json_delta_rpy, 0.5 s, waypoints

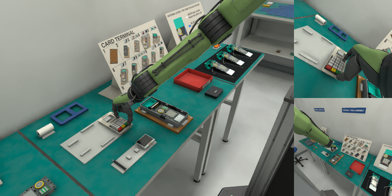R 321 -598 852, 0 1 -100, 1 -100 -1, 30, tips 16 15 124, 15 76 126, 6 45 63, -10 43 55. Base. Camera 804 -78 1443, -63 -52 -57, -64 77 0

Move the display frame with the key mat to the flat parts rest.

{"arm": {"position": {"x": 0.0, "y": 0.0, "z": -0.1}, "rotation": {"roll": -0.2, "pitch": 0.0, "yaw": 0.0}, "grip": 0.40, "thumb": {"thumb_x": -0.1, "thumb_y": -5.8, "thumb_z": 0.1}, "index": {"index_x": -0.1, "index_y": 6.9, "index_z": 0.1}, "middle": {"middle_x": 0.0, "middle_y": 0.0, "middle_z": 1.0}, "ring": {"ring_x": 0.0, "ring_y": 0.0, "ring_z": 1.0}}}
